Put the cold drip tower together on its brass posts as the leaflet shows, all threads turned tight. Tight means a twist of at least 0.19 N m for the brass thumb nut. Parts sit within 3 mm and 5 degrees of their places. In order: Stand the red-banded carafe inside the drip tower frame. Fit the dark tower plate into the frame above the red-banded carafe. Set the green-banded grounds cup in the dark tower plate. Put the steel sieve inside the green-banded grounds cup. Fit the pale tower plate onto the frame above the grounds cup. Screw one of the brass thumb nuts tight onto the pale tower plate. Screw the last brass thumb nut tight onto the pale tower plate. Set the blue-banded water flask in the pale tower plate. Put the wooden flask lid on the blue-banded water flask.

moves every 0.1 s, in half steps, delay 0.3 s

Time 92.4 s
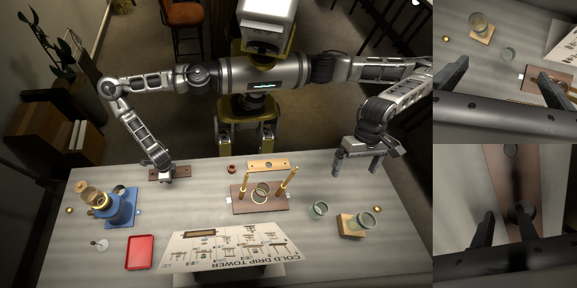C560 R442737344500600500489500599007e408635387 L606661317504591458401500490110e662617383

hold
R502490500
R502474500
R508452498
R519432492
R532418489
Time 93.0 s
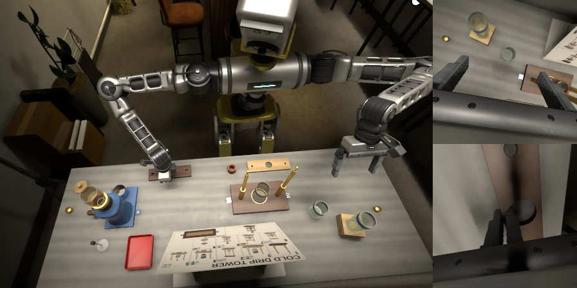C560 R443735344500600500489500599007e408634389 L606661317504591458401500490110e662617383

R546410485
R554408484
R558410483
R560414482
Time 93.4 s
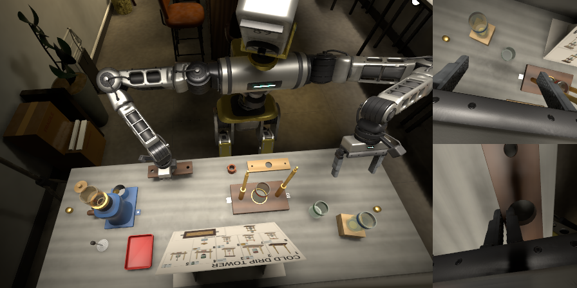C560 R448720342500600500489500599007e408632393 L606661317504591458401500490110e662617383

R563414481500502500500
R566416483
R568418482e518492424 Le500502500
R570420482
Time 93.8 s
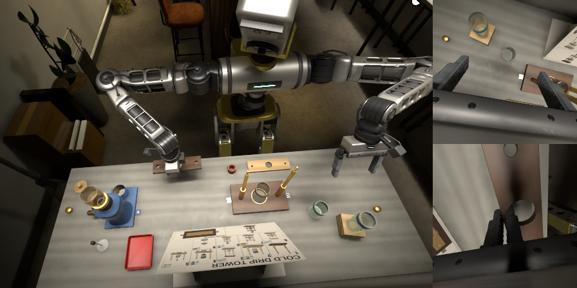C560 R462697338499600500489500599007e409633385 L606661317504591458401500490110e662617383

R572422482
R576426483
R578426482
R582430481500502498500
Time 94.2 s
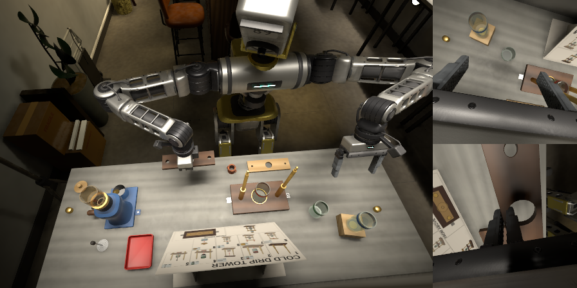C560 R475682335499600500490500599007e414630367 L606661317504591458401500490110e662617383

R584434481
R586438480e577456425
R590442479e581452434
R591450477e587456441
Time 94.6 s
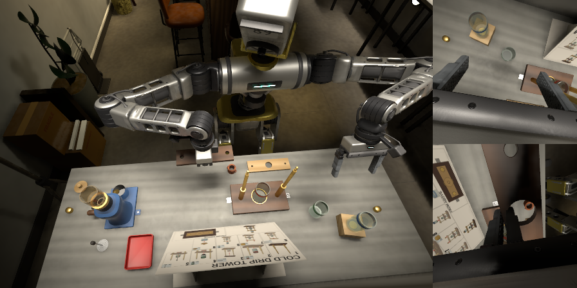C560 R493666331500600500491500600007e426622347 L606661317504591458401500490110e662617383

R595456474e591462448
R598464471
R600474471500502500500
R599486467
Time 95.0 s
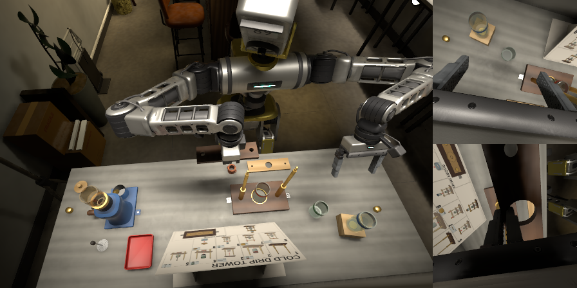C560 R512654326499600500491500600007e445613334 L606660317504591458401500490110e662617383

R594500464
R577514468
R552526476
R527532486
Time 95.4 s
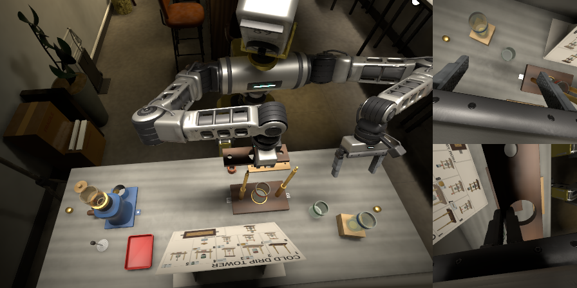C560 R537649318499600500492499600007e467609327 L606661317504591458401500490110e662617383

R509532494
R502526498
hold
hold
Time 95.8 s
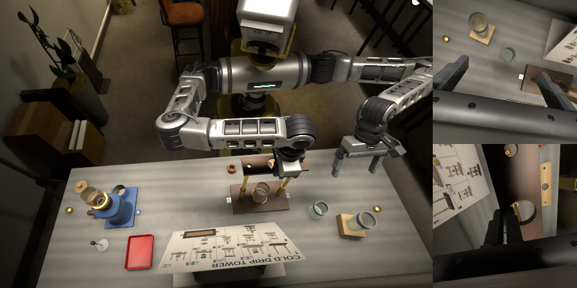C560 R544654315499600500492500600007e474612325 L606661317504591458401500490110e662617383

hold
Re497484505
Re496466511
Re497456515
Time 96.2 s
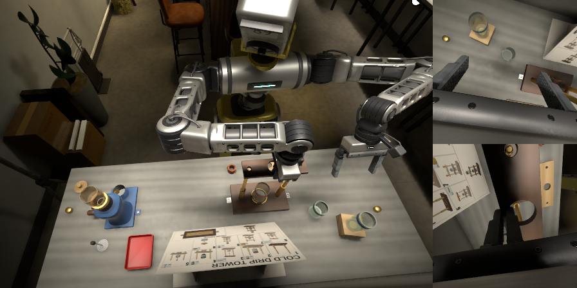C560 R544657315499600500492500600007e474613324 L606661317504591458401500490110e662617383

Re498454517
Re500458516
hold
hold
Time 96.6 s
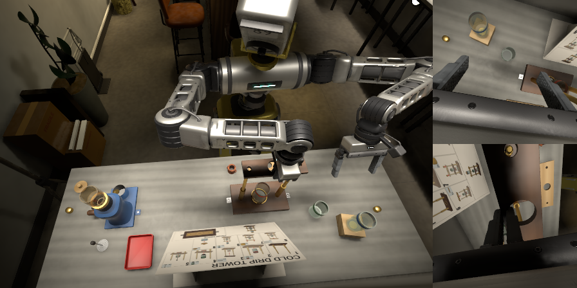C560 R544657315499600500492500600007e473604327 L606661317504591458401500490110e662617383

hold
hold
R498504500
R498508498
R500510498
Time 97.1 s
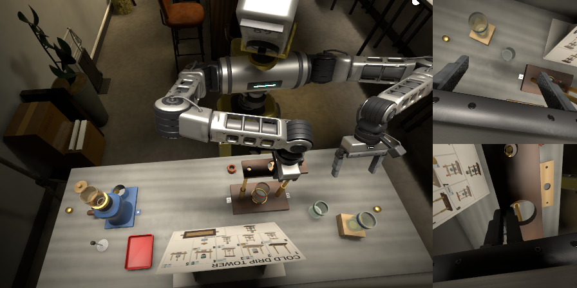C560 R544657315499600500492500600007e474601328 L606661317504591458401500490110e662617383

R500510500
R500512500
R500512500
R500510500
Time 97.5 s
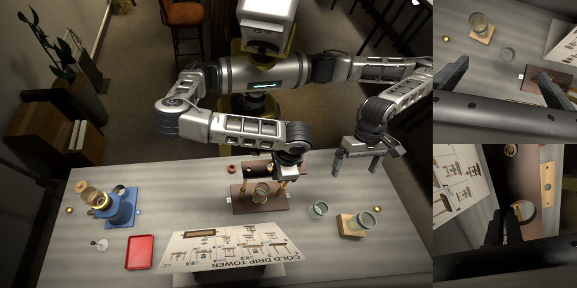C560 R544659314499600500492500600007e473602328 L606661317504591458401500490110e662617383

R500510500
R500510500
R500510500
R500510500
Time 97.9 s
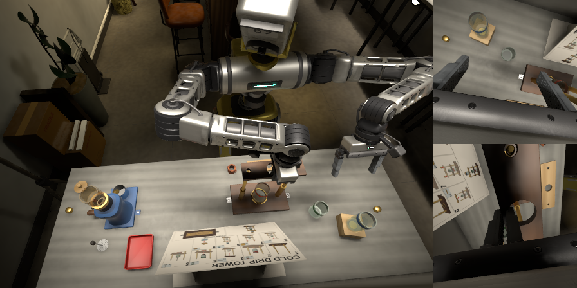C560 R544661314499600500492500600007e473603327 L606661317504591458401500490110e662617383

R500512500
R500512500
R500510500
R500510500
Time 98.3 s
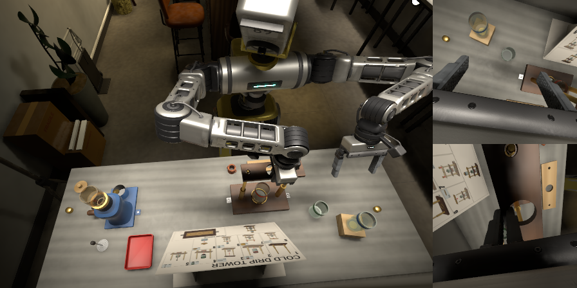C560 R544664314499600500492500600007e473605327 L606661317504591458401500490110e662617383

R500510500
hold
hold
R500502502
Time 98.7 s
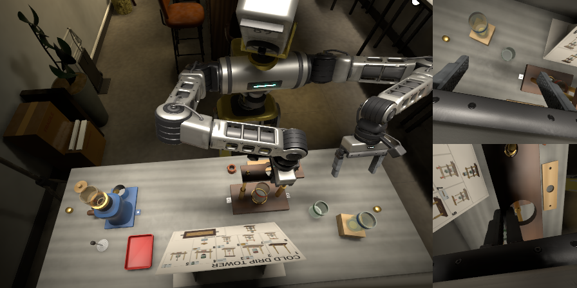C560 R544666314499600500492500600007e473606327 L606661317504591458401500490110e662617383

R500518502
R500536500
R500548500e501514496
R500554500
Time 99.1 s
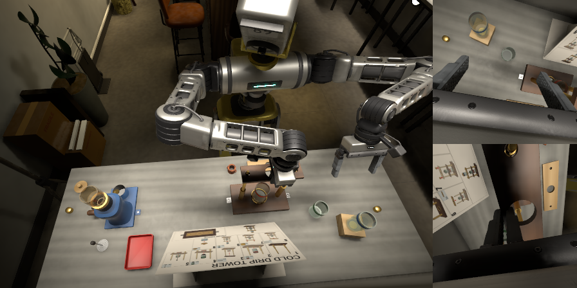C560 R544668314499600500492500600007e473607326 L606661317504591458401500490110e662617383

R500556500
R500558500
R500558500
R500556500
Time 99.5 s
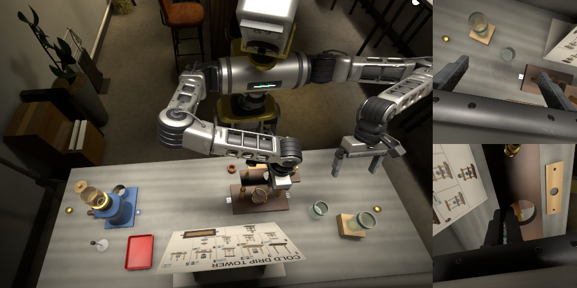C560 R544678315499600500492500600007e474611325 L606661317504591458401500490110e662617383

R500558500
R500556500
R500550500
R500542500
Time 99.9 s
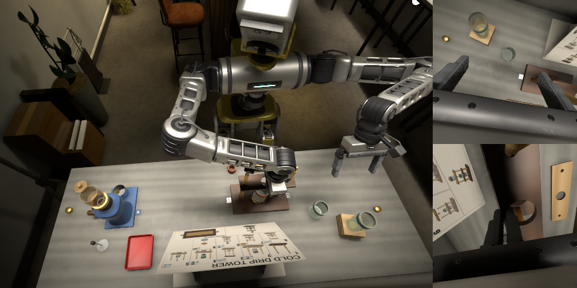C560 R544691314499600500492500600007e476618323 L606661317504591458401500490110e662617383

R500530500
R500516500
hold
hold
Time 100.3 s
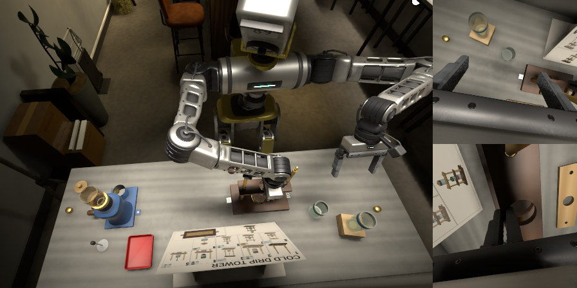C560 R544702314499600500492500600007e477623322 L606661317504591458401500490110e662617383

hold
R500500500500500500521
hold
hold
hold
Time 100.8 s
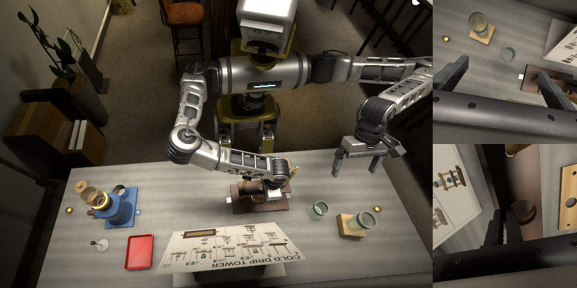C560 R544703314499600500492500600007e477623322 L606661317504591458400500490110e662617383

hold
hold
R500480500 L498516498500500500476
R500458500 L495536497
R500430500 L491558496498500500500
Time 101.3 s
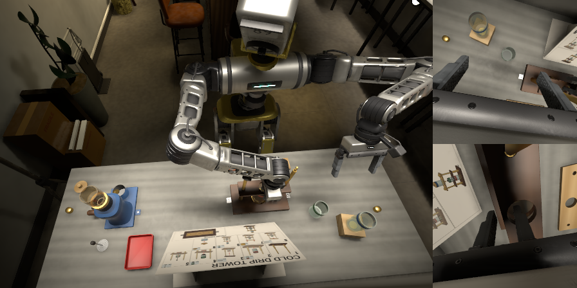C560 R544703314499600500492500600028e477623322 L606661317504591458401500490110e662617383

R500408500e488450511 L488576492494502499500
R500396500e491442514 L488590491494502499500
R500392500 L488596491494500499500
R500396500 L488598491494500499500
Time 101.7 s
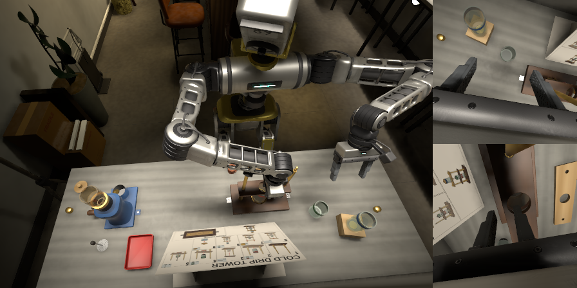C560 R544689314500600500492500600028e475616323 L605673316504590456400500490086e662621380

R500406500 L488598492494502499500e489530472
R500430498 L488590492494502501500
R495456495 L490580492494502501500
R478482485501500504500 L492560494
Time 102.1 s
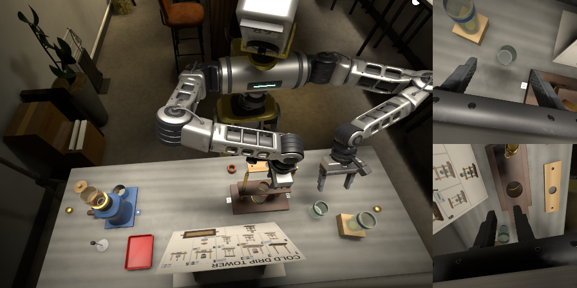C560 R544666314500600500492500600028e473605327 L602694314505588452400501491086e660628375

R456498469500500508500 L495538495
R432510454498500519500 L497518497
R411518444496500530500
R403522442496500536500
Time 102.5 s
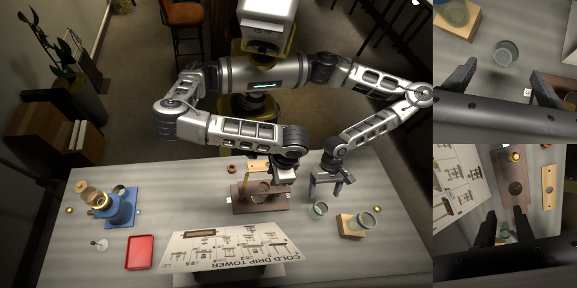C560 R539660311497600500492500600028e471603328 L600708313504587450400500492086e658634370

R399524445496500538500e494500501
R397526452497500540500e494500501
R394528457497500540500e492506500
R393530463496500538500e487510499
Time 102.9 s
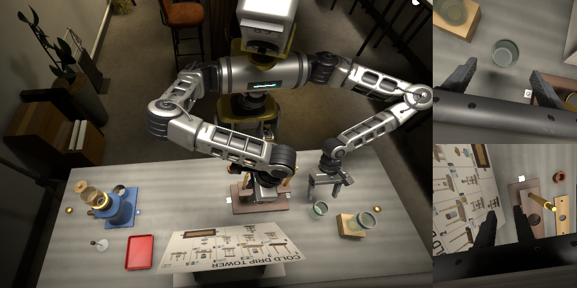C560 R518665299472596498491500600028e468604328 L600708312504587450400500492086e658634370

R390530470494500538500e484510500
R390528478495500540500e482512500
R391526482496500538500e478510503
R396522483497500533500
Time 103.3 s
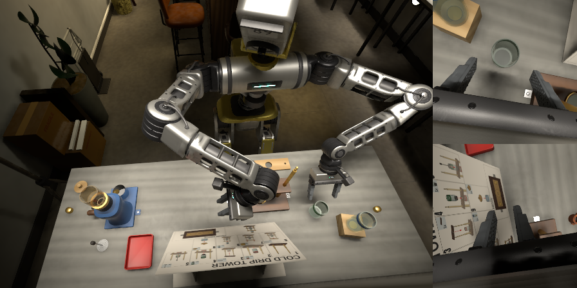C560 R495671291446584496492500600028e465606328 L600708312504587450400500492086e658634370

R404516485498500529500
R428510490498498519500
R453506492
R478502495498500502500
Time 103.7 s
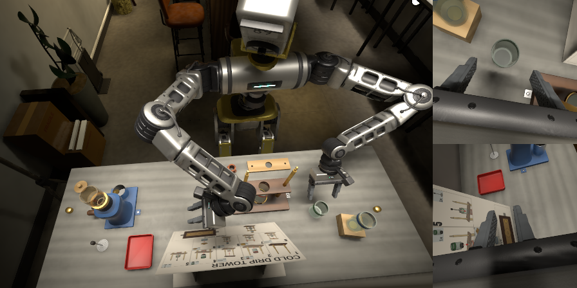C560 R472676287426567494492500600028e460608329 L600708312504587450400500492086e658634370

hold
hold
hold
L501512494
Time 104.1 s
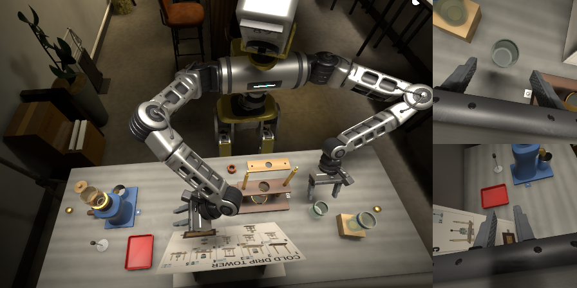C560 R465677286424564493491500600028e457609330 L600708312504587450400500492086e658634370

L502528483
R500500500 L502542475
L502550471
L504552470
